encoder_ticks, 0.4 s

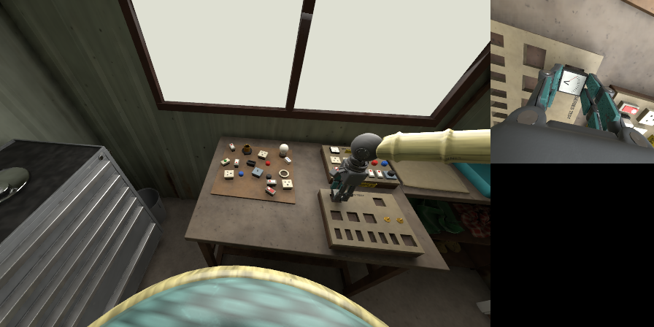R joints 126 51 37 121 98 60 -37, 625 -284 94, 0 0 -100, 100 7 0, 44. Torso joints 638. Base. Camera 131 13 689, 70 12 -71, 17 -99 0
3479,2631,2474,3419,3165,2727,1628,44,638,0,0,2048

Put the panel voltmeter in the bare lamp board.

3459,2625,2468,3416,3148,2709,1637,33,638,0,0,2048
